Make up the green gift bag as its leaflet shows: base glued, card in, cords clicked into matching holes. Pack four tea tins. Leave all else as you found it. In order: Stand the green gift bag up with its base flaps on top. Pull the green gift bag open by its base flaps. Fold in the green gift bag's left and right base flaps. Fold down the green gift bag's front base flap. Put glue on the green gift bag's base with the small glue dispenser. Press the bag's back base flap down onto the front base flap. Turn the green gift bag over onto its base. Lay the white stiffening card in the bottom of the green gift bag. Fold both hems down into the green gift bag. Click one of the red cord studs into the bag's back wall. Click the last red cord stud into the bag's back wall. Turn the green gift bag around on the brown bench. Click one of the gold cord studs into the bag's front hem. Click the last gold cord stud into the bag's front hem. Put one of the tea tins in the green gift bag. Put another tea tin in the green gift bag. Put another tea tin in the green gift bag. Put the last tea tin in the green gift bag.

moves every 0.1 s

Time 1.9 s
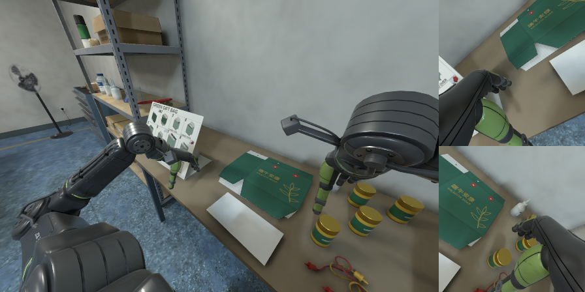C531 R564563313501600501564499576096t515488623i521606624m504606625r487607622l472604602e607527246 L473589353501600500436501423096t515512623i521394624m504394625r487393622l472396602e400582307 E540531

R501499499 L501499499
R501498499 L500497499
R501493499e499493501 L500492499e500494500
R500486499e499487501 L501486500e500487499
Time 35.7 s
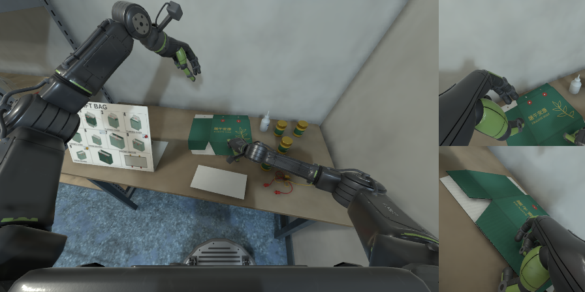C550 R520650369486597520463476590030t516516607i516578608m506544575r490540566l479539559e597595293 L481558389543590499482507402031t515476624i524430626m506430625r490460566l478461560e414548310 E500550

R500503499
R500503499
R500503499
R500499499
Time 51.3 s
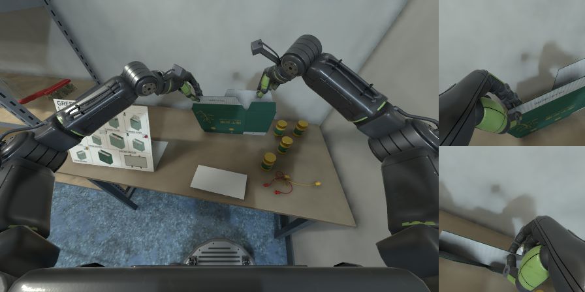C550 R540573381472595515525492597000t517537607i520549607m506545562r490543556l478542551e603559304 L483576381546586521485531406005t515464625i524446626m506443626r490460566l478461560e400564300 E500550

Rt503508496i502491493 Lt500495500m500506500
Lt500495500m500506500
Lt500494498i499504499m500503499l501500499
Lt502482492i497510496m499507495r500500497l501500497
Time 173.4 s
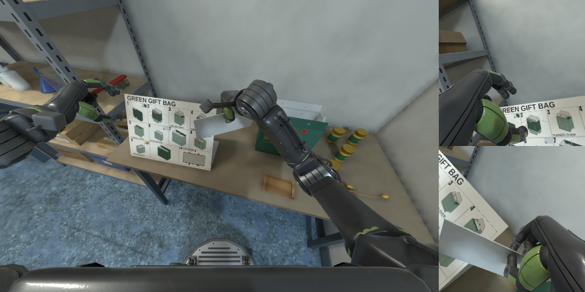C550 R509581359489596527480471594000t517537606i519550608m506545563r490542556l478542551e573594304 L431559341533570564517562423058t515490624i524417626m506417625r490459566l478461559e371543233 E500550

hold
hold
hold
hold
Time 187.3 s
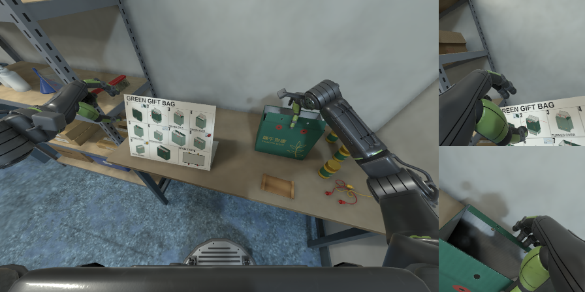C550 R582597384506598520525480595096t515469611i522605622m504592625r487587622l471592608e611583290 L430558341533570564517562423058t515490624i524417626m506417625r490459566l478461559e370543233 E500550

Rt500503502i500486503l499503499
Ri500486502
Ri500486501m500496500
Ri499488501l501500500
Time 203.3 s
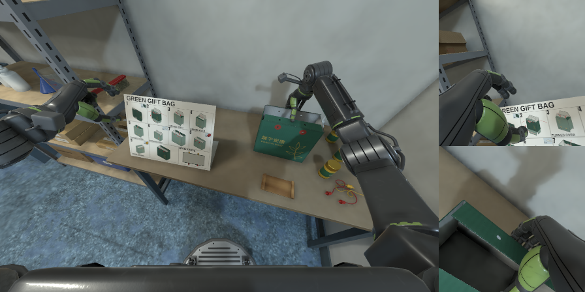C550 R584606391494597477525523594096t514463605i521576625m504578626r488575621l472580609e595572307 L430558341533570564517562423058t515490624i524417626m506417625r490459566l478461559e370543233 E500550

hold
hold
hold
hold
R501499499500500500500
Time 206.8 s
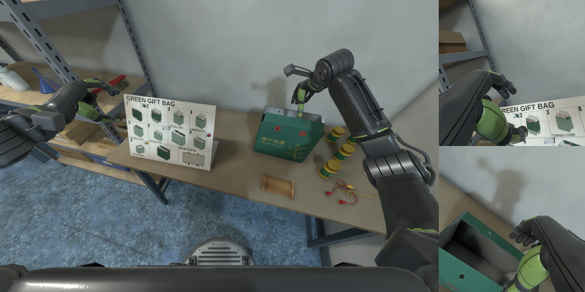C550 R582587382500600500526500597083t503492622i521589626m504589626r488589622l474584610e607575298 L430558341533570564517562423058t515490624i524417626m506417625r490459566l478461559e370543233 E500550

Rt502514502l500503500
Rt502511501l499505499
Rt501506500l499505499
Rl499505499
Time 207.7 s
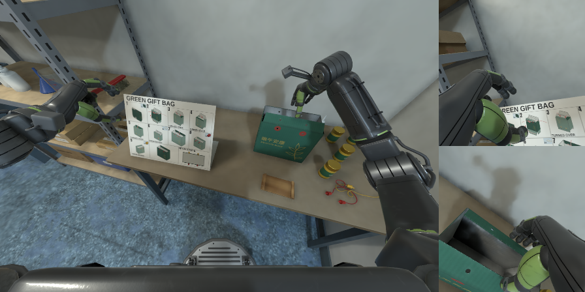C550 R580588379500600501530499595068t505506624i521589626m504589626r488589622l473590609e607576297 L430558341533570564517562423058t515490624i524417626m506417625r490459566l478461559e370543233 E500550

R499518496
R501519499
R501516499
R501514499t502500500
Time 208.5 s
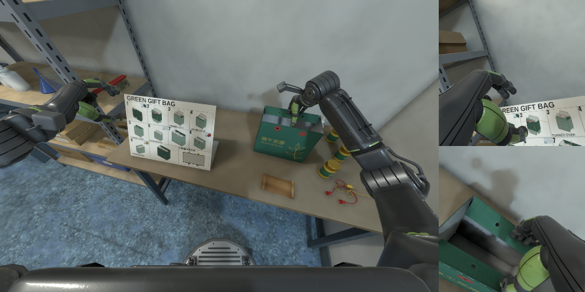C550 R581600379500600500530500595067t510508623i521589625m505592625r488589622l473590609e608582294 L430558341533570564517562423058t515490624i524417626m506417625r490459566l478461559e370543233 E500550

Rt507498502m499498501
hold
Rt505497502i499500500
Rt506497501
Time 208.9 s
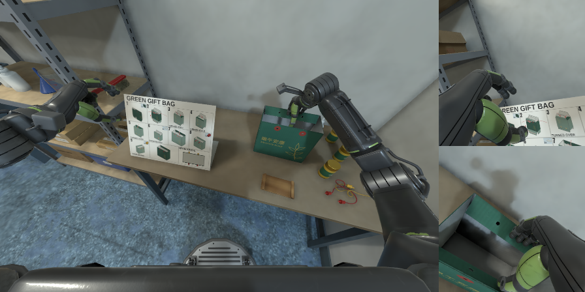C550 R581600379500600501530499595069t511505624i521589626m504589625r488589622l473590609e608582293 L430558341533570564517562423058t515490624i524417626m506417625r490459566l478461559e370543233 E500550

Rt505497501
R499506498t502499500l500501500
R498509498499501500500t499500499i500501500r500501500e501501499
R499510498t499497499i501503500m500503500r500503500l500503499
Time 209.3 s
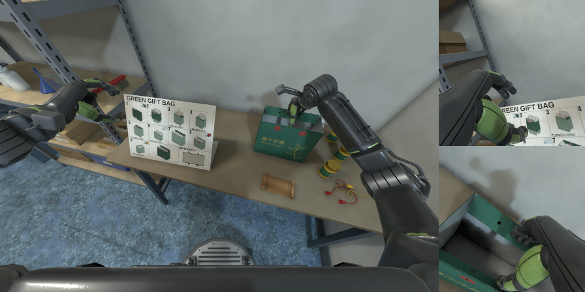C550 R580601379500600501531499595068t512507624i520592625m504589626r488590622l473591609e608582293 L430558341533570564517562423058t515490624i524417626m506417625r490459566l478461559e370543233 E500550

R500509498t499493499i501503500m500506500r500506500l500504498
R500510498t501483499i501509500m500515499r500510500l500510496
R500511498t503481499i501508500m500517499r500510500
R500510499t504481498i501506500m501517499l499507497
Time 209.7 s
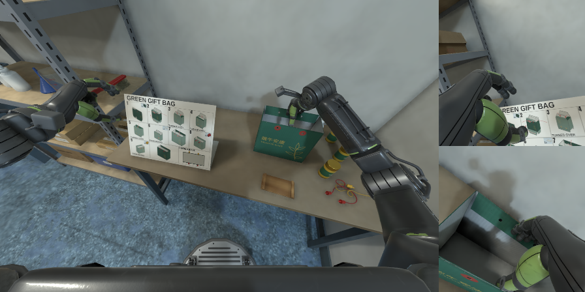C550 R580602379501600502531498595080t511503626i521601625m504594626r488601622l473598605e609582293 L430558341533570564517562423058t515490624i524417626m506417625r490459566l478461559e370543233 E500550

Rt506479495i501506499m501518498l499505498
Ri500503499m501518497
Rt507478493m500519496
Rt506477493m500521496
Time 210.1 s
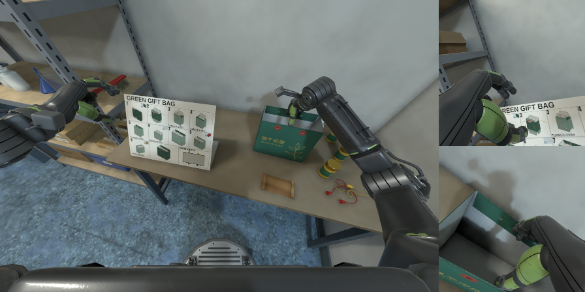C550 R581602379501600502531498595079t514505626i521603625m504595627r488602622l472600604e608582293 L430558341533570564517562423058t515490624i524417626m506417625r490459566l478461559e370543233 E500550

Rt506475493m500522495r500501499
Rt504473493i499499500m500518496
Rt501481497m500510498
Rt500489499i500498501m499508499r500501500
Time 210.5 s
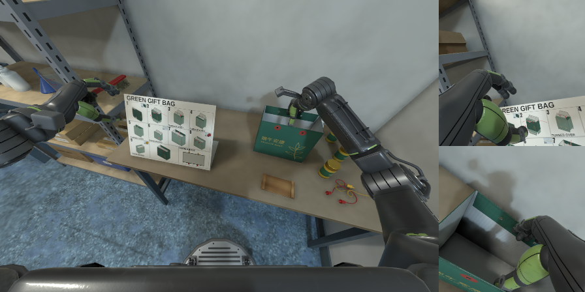C550 R581603379501600502531498595081t514502626i521603625m504594626r488602621l472600604e609583293 L430558341533570564517562423058t515490624i524417626m506417625r490459566l478461559e370543233 E500550

R499508498t501500500i500494502m500505499
Rt501504500i500492502m500504499
Rt501499500i500495501m500503499
Rt501494499i500501500m500504499
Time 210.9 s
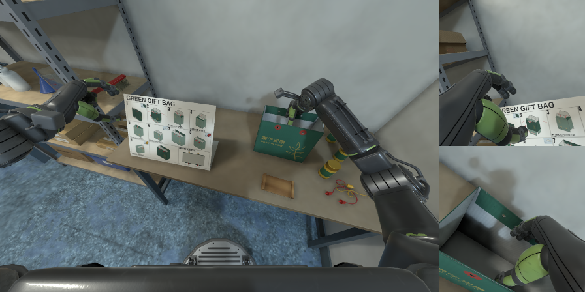C550 R580604379501600500531500595075t515506627i521596627m504596626r488603622l472600604e608583292 L430558341533570564517562423058t515490624i524417626m506417625r490459566l478461559e370543233 E500550

Rt500490499m500504500
Rt500490499i500503500m500505500
Rt500489498i500502499
hold
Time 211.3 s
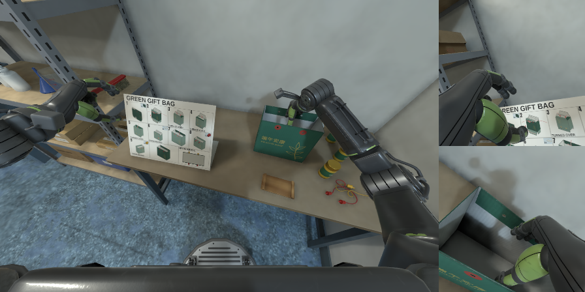C550 R580605379500600500531500595077t514505627i521598627m504597626r488603622l472600604e608583292 L430558341533570564517562423058t515490624i524417626m506417625r490459566l478461559e370543233 E500550

Rt501489498
Rt502492497i501506498m500495499r500494500l500496502
Rt503500498m500486499r500486502l498494503
Rr500486502l498494503
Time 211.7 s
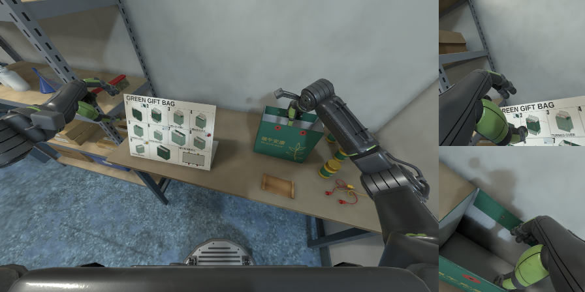C550 R580605379500600500531500595072t516505625i521598627m504587625r488593623l471596607e608583292 L430558341533570564517562423058t515490624i524417626m506417625r490459566l478461559e370543233 E500550

Rt501502499m500494500r499486501
Rt501499498i501506498m500494499r500491499
Rt502501498m500494499r500495499
Rt502502498r500498498
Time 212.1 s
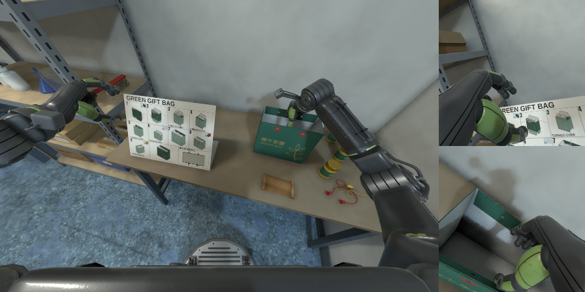C550 R580605379500600500531500595066t518507624i522598626m504579624r487582622l470594608e608583292 L430558341533570564517562423058t515490624i524417626m506417625r490459566l478461559e370543233 E500550

Rt501504499r500500499
hold
Ri500503499
Ri501505499
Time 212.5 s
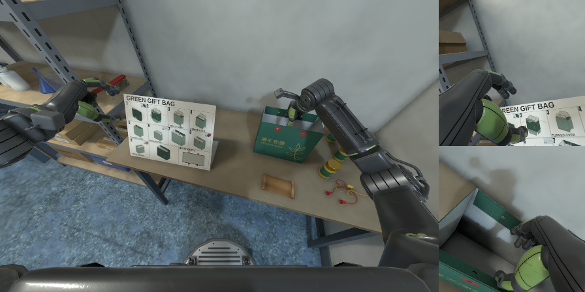C550 R580605379500600500531500595062t518511623i522598626m504577624r487582622l470594608e608583292 L430558341533570564517562423058t515490624i524417626m506417625r490459566l478461559e370543233 E500550

Ri501506498
hold
Ri500503499
hold
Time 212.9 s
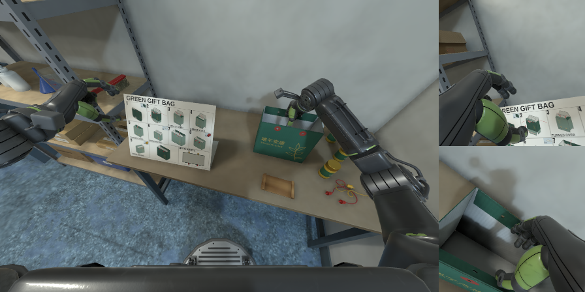C550 R580605379500600500531500595062t518512623i522601625m504577624r487582622l470594608e608583292 L430558341533570564517562423058t515490624i524417626m506417625r490459566l478461559e370543233 E500550

R501493499t500498500
R501485500501500500500
R500478499t500500499i500503499
R500473499i501503499
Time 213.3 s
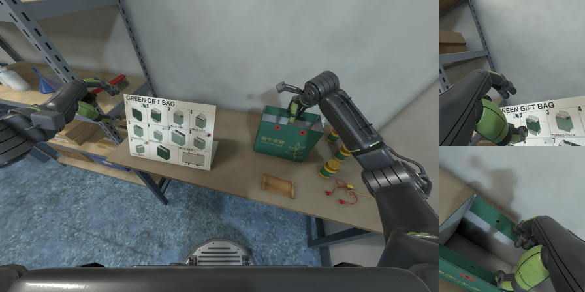C550 R580598379500600500531499595064t519512622i522604625m504577624r487582622l470594608e608581293 L430558341533570564517562423058t515490624i524417626m506417625r490459566l478461559e370543233 E500550

R500463499t500501500
R501460499
R501476499i500501500
hold
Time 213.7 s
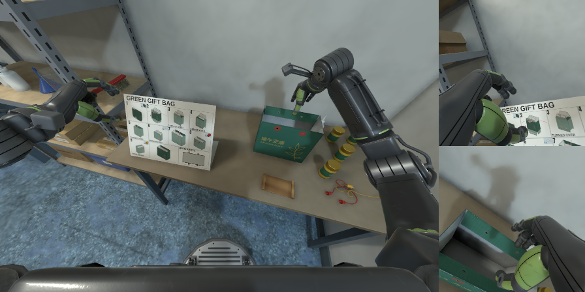C550 R580586379500600500531500595065t518512623i523606624m504577624r487582622l470594608e607575297 L430558341533570564517562423058t515490624i524417626m506417625r490459566l478461559e370543233 E500550

hold
R501498499
R501494499
R500490499
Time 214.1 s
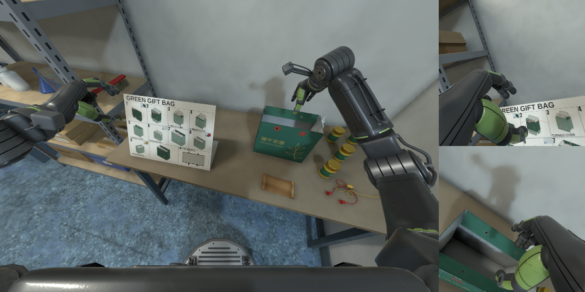C550 R580585379500600500531500595064t518512623i523606624m504577624r487582622l470594608e607575298 L430558341533570564517562423058t515490624i524417626m506417625r490459566l478461559e370543233 E500550

R500492499
hold
hold
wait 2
R501508500t497498502i498488501m500507501r500502500l502495501
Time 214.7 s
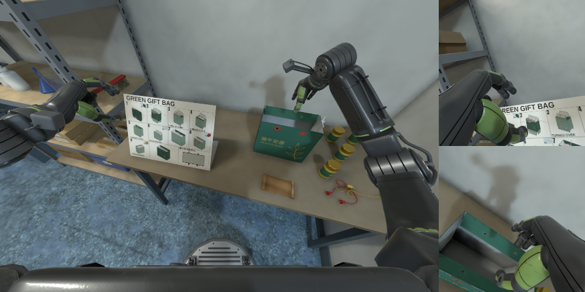C550 R580584379500600500531500595064t518512623i523606624m504577624r487582622l470594608e607574298 L430558341533570564517562423058t515490624i524417626m506417625r490459566l478461559e370543233 E500550

R501516502
R501519502i498488500r500502500l502495501
R500518501i500489500l501497500
R501517500t499504500i500500501m500499500
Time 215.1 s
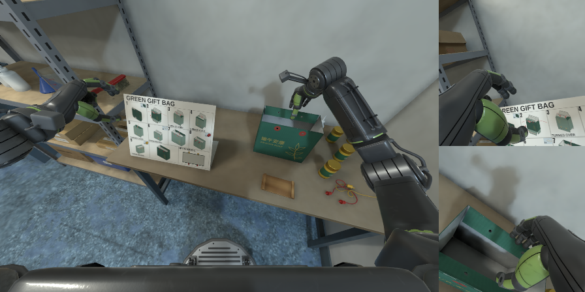C550 R580592380500600500531500595061t516510625i521588626m504584625r487584622l473587609e607578296 L430558341533570564517562423058t515490624i524417626m506417625r490459566l478461559e370543233 E500550

R501516499t500512499i500498501m500497500l500499500
R500515498t500501500i500499500m500499500
R500515498t500506499i500492499m500498499
R501515499t500492500i500495499m500502500
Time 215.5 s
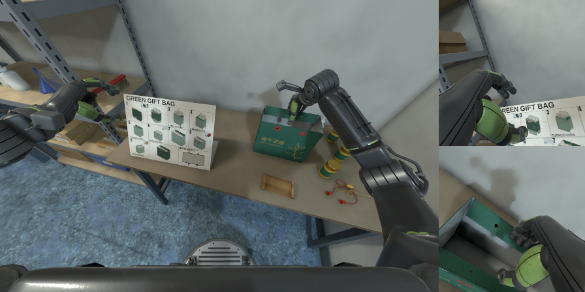C550 R580599380500600500531500595052t515516624i521585626m504582625r487584622l473587609e607581294 L430558341533570564517562423058t515490624i524417626m506417625r490459566l478461559e370543233 E500550

R501514499
R501508499
hold
R500500499
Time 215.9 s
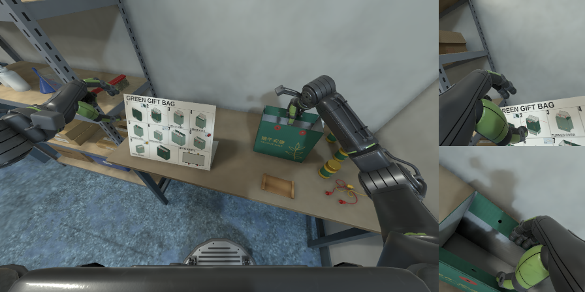C550 R580603380500600500531499595058t515511624i521584625m504583625r487584622l473587609e607583293 L430558341533570564517562423058t515490624i524417626m506417625r490459566l478461559e370543233 E500550

hold
Rt499498500m499501500
hold
hold
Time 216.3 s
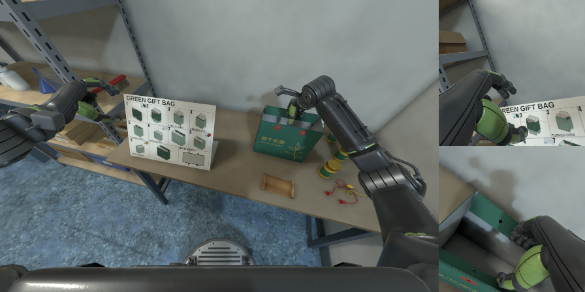C550 R580603380500600500531499595059t515510624i521584625m504583625r487584622l473587609e607583293 L430558341533570564517562423058t515490624i524417626m506417625r490459566l478461559e370543233 E500550

R501501499499500500500t500490500i500508500m500510500r500508500l500507499
R501502499t501480500i500519500m500519500r500516500l499516494
R500503499t501477498i500516500m500523499r500519500l500515494
R500503499t501475494m500526497l500508496
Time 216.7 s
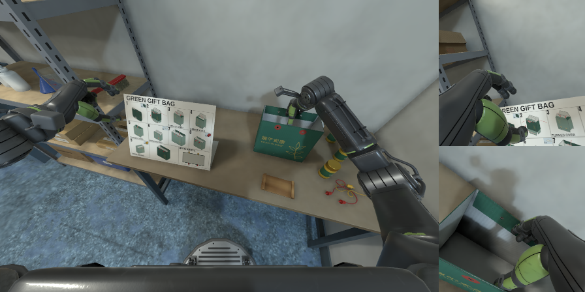C550 R580604380500600500531500595080t514502626i521601626m504593627r487600622l472600605e607583294 L430558341533570564517562423058t515490624i524417626m506417625r490459566l478461559e370543233 E500550

R500504499t502477492i500503499m500526495r500506499l500505497
R501504499t503475491m500527494r500506499
Rt503473491m500529493r500507499
R501504499t503470491i500501500m499530492r500508498l500500501
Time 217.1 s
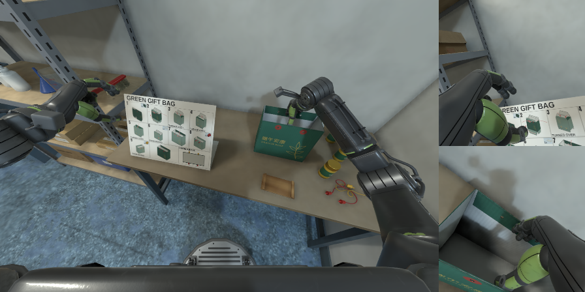C550 R580604380501600500531500595080t514505626i521604625m505595627r488602623l472603603e607583294 L430558341533570564517562423058t515490624i524417626m506417625r490459566l478461559e370543233 E500550

Rt501472493m499522495r500505498
R501504499t501482496i500497501m499511497r500503499
Rt502492498i500494502m499507498
Rt502496499i500496501m499506498l500502499
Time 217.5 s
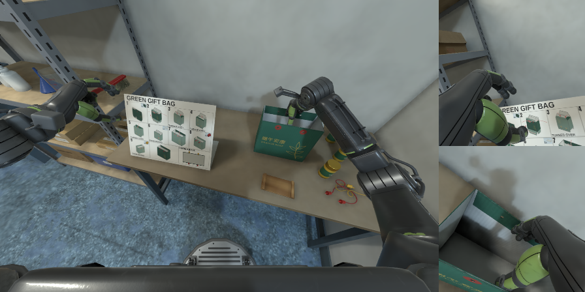C550 R580604380500600500531500595078t513505626i521600626m505594627r488602623l473601604e607583294 L430558341533570564517562423058t515490624i524417626m506417625r490459566l478461559e370543233 E500550

Rt502493499i500499500m499508498
Rt502490499i500502499m499508499
Rt502488499m500508499
Ri500506498m500508499
Rt502489498m500508499
Rt501488498i500506498
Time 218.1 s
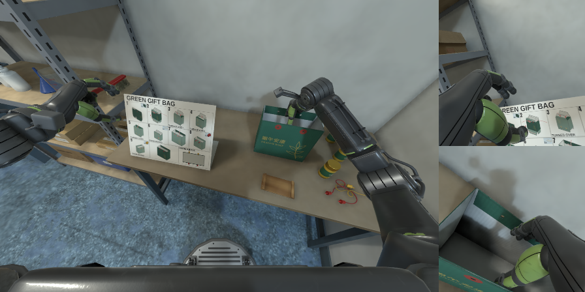C550 R580604380501600500531500595079t514503627i521598627m505596626r488604622l472603603e607583293 L430558341533570564517562423058t515490624i524417626m506417625r490459566l478461559e370543233 E500550

hold
hold
Rt501488497m499508499
hold
R501502499499500501500
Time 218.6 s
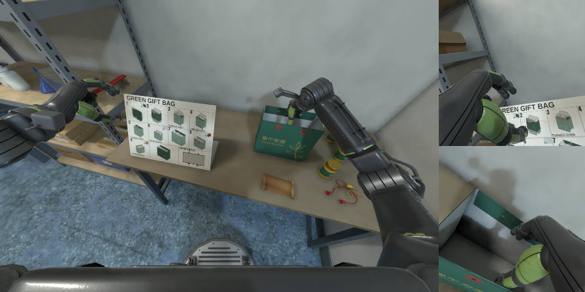C550 R580604380501600501531499595078t514504626i521598626m504596627r488604622l472603603e607584293 L430558341533570564517562423058t515490624i524417626m506417625r490459566l478461559e370543233 E500550

Ri500505499
Rt501489498i500497499m500496498r500484499l500487506
Rt501500500i500488500m500493498
Rt502514501i500481500m500490498
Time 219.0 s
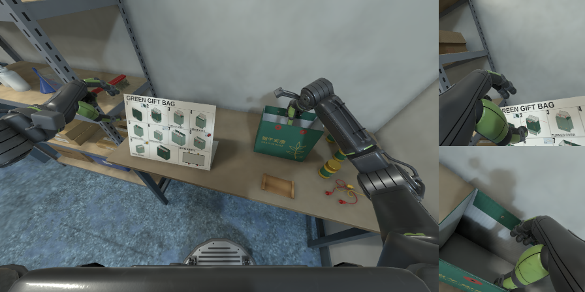C550 R580605380500600500531500595073t514502626i521591626m504590625r488590621l472592608e607584293 L430558341533570564517562423058t515490624i524417626m506417625r490459566l478461559e370543233 E500550

R500501498t502529500i500478499m500490499r500495500l500494502
Rt502528498i500483498m500490499r500495500l500495501
Rt501521495i500486498m500490499r500494500l500494500
Rt499479498i500507500m500500501
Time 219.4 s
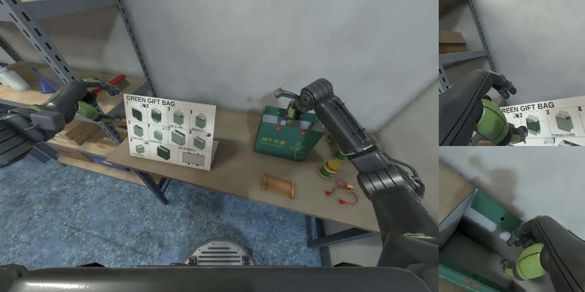C550 R580605380500600500531500595026t516533624i521570624m504578624r488583621l472585609e607584293 L430558341533570564517562423058t515490624i524417626m506417625r490459566l478461559e370543233 E500550

Rt499485500i500507501m500499502r500494500l500495500
Rt499482500i500510501m500504501r500499500l500501500
Ri500504500l500501500
hold
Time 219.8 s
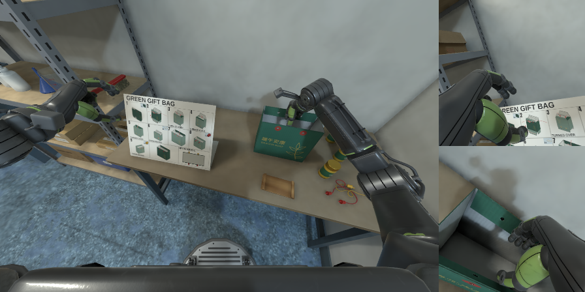C550 R580605380500600499531501595053t515513624i521581625m504581625r488581621l472584609e607584293 L430558341533570564517562423058t515490624i524417626m506417625r490459566l478461559e370543233 E500550

R500494499
R501485500501500499500
R501478500
R500475499
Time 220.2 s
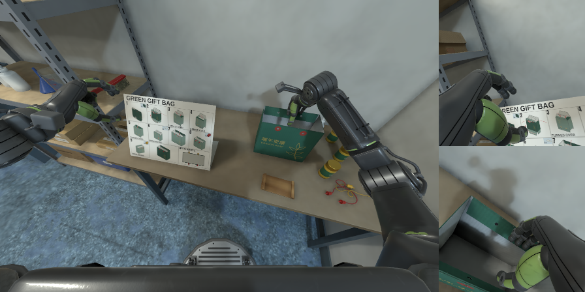C550 R580599380501600500531499595054t515512624i521581625m504582625r488582621l472584609e607582294 L430558341533570564517562423058t515490624i524417626m506417625r490459566l478461559e370543233 E500550

R500466499
R500455499
R500461499
R501482499
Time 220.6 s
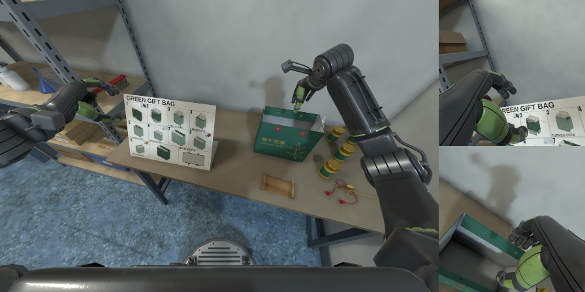C550 R580583380501600500531499595054t515512624i521581625m504582625r488582621l472584609e606575299 L430558341533570564517562423058t515490624i524417626m506417625r490459566l478461559e370543233 E500550

R501496499
hold
R501499499
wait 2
Rt500499500i500502500m500499500
Rt500493501i499508501m500487495r500493498l501498500
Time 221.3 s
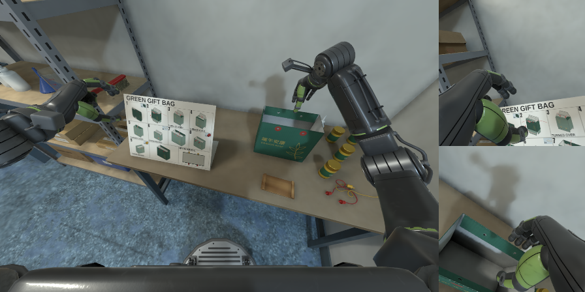C550 R580583380501600500531500595055t515512624i521583625m504581625r488581621l472584609e605574299 L430558341533570564517562423058t515490624i524417626m506417625r490459566l478461559e370543233 E500550

Rt500485501i497514501m500468477r500476488l503481498
Rt500480500i495520499m501465458r501461465l506459481
Rt500483498m503477461r502467453l506457460
Ri497509498m502493476l505477456
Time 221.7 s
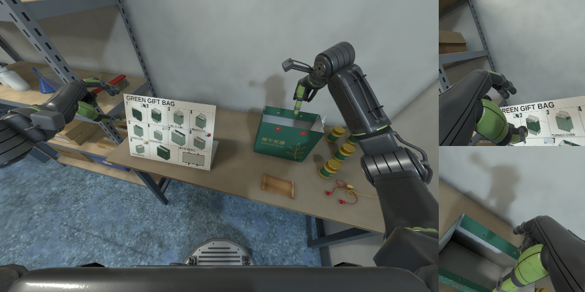C550 R580583380501600500531500595068t515491624i516604625m506544583r489541580l479539581e605574299 L430558341533570564517562423058t515490624i524417626m506417625r490459566l478461559e370543233 E500550

Rm500498491r501496482l501495469
Rm500499494l500500490
Rm500500496r500500495l500500496
Rr500500498
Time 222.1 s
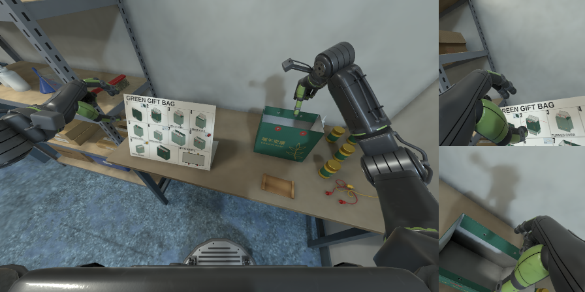C550 R580583380501600500531500595071t515488623i515605624m506543575r490539569l479538561e605574299 L430558341533570564517562423058t515490624i524417626m506417625r490459566l478461559e370543233 E500550

R503499494t500507501i500487501r500501496
R510499478501497502500t500511501i500483498
R517499464501495504500t500513501i500485496
R521499458500495505500t500511497i500486484
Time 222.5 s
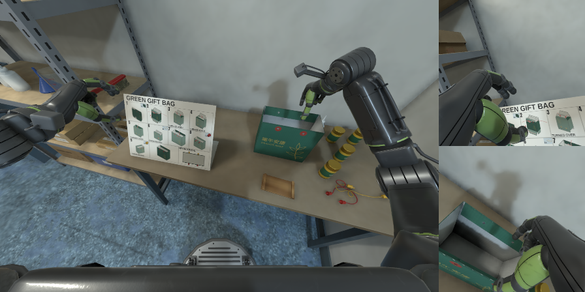C550 R585583369497600501526499596050t515500624i515587621m506544575r490540566l479539560e612576292 L430558341533570564517562423058t515490624i524417626m506417625r490459566l478461559e370543232 E500550

R521500457500495506500t500511491i501488485e532502461
R520502459500495505500t501513483i501489489e532499456
R521505460500494505500t501510485i502490496e529497452
R522510460500494506500t501511490i501494499e528493446
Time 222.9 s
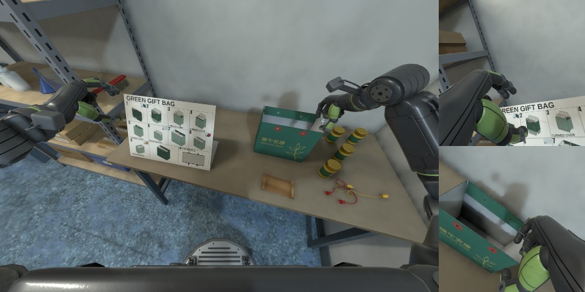C550 R594585352490599502518500598028t516515608i517572608m506544575r490540566l479539560e626577273 L430558341533570564517562423058t515490624i524417626m506417625r490459566l478461559e370543233 E500550

R520513464500495505500t500509497i500497500e527485443
R515511473500496504500t500505499i501495499m500500498r500500499l500500499e521476453
R511509480500497503500t500503499i500499500m500500499r500500499
R509509484500497503500i500499500r500501500e508483472
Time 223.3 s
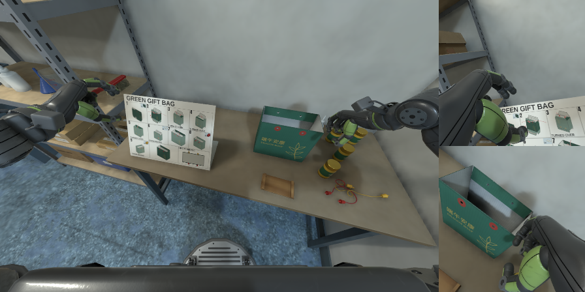C550 R600590341484599502513500599019t517522606i517568607m506544574r490540566l478539559e635568252 L430558341533570564517562423058t515490624i524417626m506417625r490459566l478461559e370543233 E500550

R508510486500497503500t500502500m500500501r500500501e503499477
R510513484500497503500t500503499i500495498m500500499r500500499e496524480
R516521477500496504500t500501500i500501500m500500501r500499500l500500501e487548477
R522528470500495504500i500501500r499500500e480555470
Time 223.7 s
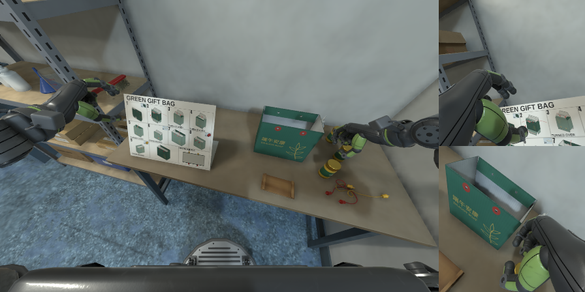C550 R605598332479598501507500600016t517525606i517567607m506544574r490540566l478539559e633577241 L430558341533570564517562423058t515490624i524417626m506417625r490459566l478461559e370543233 E500550

R524530468500494505500m500500501r500500501
R523531468500494505500
R522534469500494505500l501500500
R519535474500494504500
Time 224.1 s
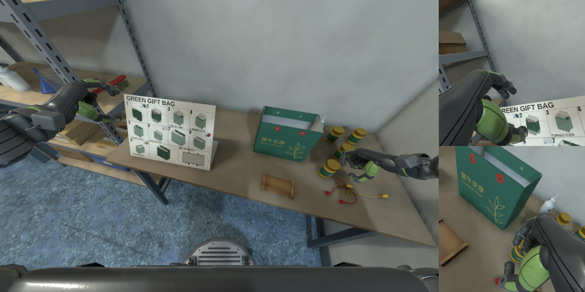C550 R615613319471596500498500600017t517524606i517569607m506544574r490540566l479539560e623595228 L430558341533570564517562423058t515490624i524417626m506417625r490459566l478461559e370543233 E500550

R516537482500495503500
R512538489500497502500
R507538496
R504538501
